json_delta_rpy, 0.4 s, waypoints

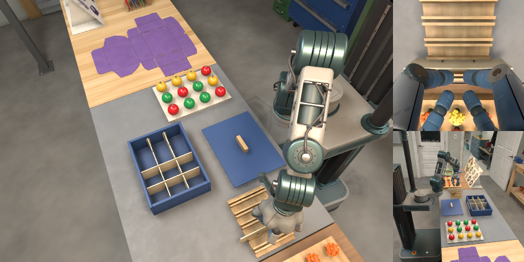R 424 346 113, 0 0 -100, -76 65 0, 26, tips 0 -22 157, 22 0 158, 0 23 157, -23 0 157. Base. Camera 662 509 931, -14 -56 -82, -94 33 -7

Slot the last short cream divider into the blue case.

{"arm": {"position": {"x": 1.3, "y": -12.8, "z": -52.1}, "rotation": {"roll": 0.1, "pitch": 0.0, "yaw": 0.0}, "thumb": {"thumb_x": 0.0, "thumb_y": -0.6, "thumb_z": 0.0}, "index": {"index_x": -0.5, "index_y": 0.0, "index_z": 0.0}, "middle": {"middle_x": 0.0, "middle_y": 0.1, "middle_z": 0.0}, "ring": {"ring_x": -0.6, "ring_y": 0.0, "ring_z": -0.2}}}
